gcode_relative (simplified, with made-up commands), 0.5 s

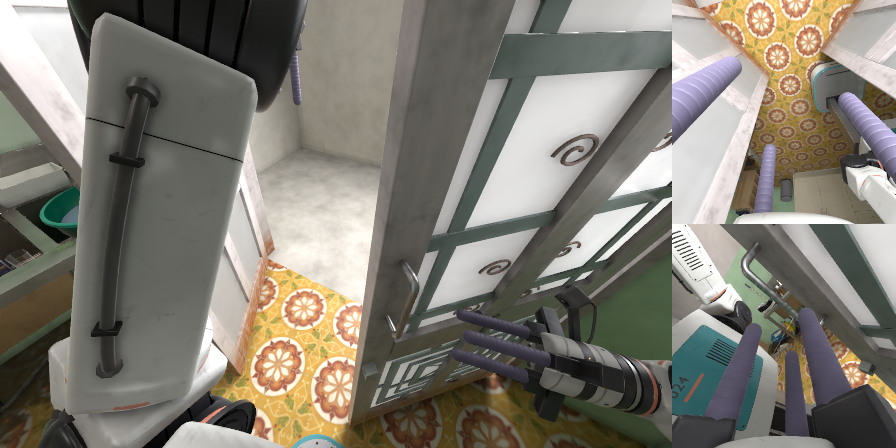R 353 -44 1061, -17 98 -4, 99 17 0, 48. L 556 441 1280, 0 0 -100, 0 -100 0, 116. Camera 127 40 1407, 66 37 -65, 49 -87 0

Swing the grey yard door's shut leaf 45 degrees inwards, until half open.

T1 G91 G1 X-1.3 Y-17.7 Z-0.4 A0.3 B-0.4 C-0.2 S48.1
